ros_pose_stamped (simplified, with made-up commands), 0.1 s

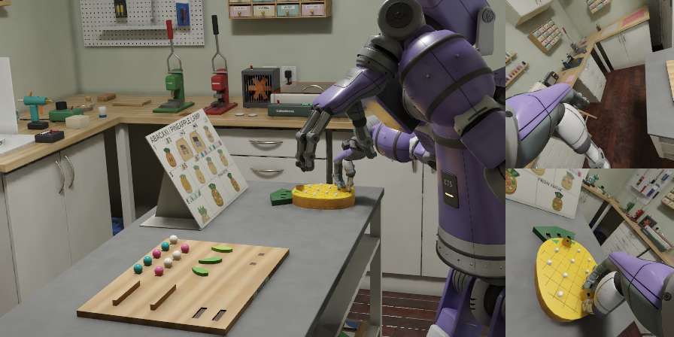R -93 -703 911, 0 0 -100, 11 -99 0, 16, tips 12 30 124, 24 62 125, 6 62 125, -10 42 57. L 426 235 1281, 0 0 -100, -100 0 0, 96, tips 15 12 123, 21 -106 124, 4 -106 125, -13 -107 122. Base. Camera 954 1235 1569, -35 -90 -26, -93 37 -4
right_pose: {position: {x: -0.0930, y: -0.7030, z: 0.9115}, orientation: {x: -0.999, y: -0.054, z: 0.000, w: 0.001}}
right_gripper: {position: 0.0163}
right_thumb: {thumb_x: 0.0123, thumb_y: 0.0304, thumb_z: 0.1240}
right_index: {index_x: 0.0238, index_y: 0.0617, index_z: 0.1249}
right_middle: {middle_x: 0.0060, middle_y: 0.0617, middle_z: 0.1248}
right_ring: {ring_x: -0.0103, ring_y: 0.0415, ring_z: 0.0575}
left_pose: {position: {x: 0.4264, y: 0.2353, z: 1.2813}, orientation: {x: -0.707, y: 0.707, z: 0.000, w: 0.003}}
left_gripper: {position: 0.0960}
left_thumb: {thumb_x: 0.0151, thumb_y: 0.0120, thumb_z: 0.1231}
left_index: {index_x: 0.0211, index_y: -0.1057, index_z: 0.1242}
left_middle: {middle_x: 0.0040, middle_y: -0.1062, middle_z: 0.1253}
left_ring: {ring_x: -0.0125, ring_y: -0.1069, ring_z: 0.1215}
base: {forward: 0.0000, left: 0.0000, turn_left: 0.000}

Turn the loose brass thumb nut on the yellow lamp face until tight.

right_pose: {position: {x: -0.0921, y: -0.7028, z: 0.9064}, orientation: {x: -0.991, y: 0.137, z: 0.000, w: 0.001}}
right_gripper: {position: 0.0015}
right_thumb: {thumb_x: 0.0193, thumb_y: 0.0524, thumb_z: 0.1170}
right_index: {index_x: 0.0218, index_y: 0.0526, index_z: 0.1218}
right_middle: {middle_x: 0.0060, middle_y: 0.0527, middle_z: 0.1208}
right_ring: {ring_x: -0.0103, ring_y: 0.0425, ring_z: 0.0554}
left_pose: {position: {x: 0.4268, y: 0.2344, z: 1.2813}, orientation: {x: -0.707, y: 0.707, z: 0.000, w: 0.002}}
base: {forward: 0.0000, left: 0.0001, turn_left: 0.000}
